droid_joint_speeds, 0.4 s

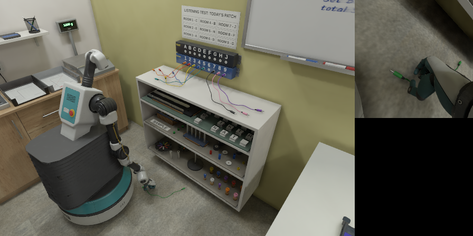R joints 21 9 36 45 -8 -31, 251 -304 11, -25 8 -96, 95 -14 -26, 7, tips 17 31 106, 18 63 108, 7 43 74, -10 40 66, -21 39 59. Torso joints 13. Base. Camera -536 -1174 1549, 67 46 -58, 55 -83 -3

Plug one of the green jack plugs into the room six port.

[0.01, 0.00, -0.01, 0.06, -0.01, -0.05, 0.92, 0.000, 0.000, 0.000, 0.000, 0.000, 0.000, 0.000, 0.000, 0.000, 0.000, 0.000, 0.000, 0.000, 0.000, 0.000, 0.000, -0.002, 0.005, 0.000]
